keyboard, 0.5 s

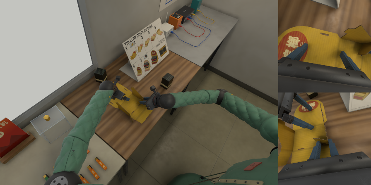R 79 871 558, -58 69 44, 60 0 80, 26. L -67 882 607, 31 86 41, 80 0 -60, 109. Base. Camera 899, 5 81 58, 100 -6 0

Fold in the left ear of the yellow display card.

R> d6 r39 s53 z3
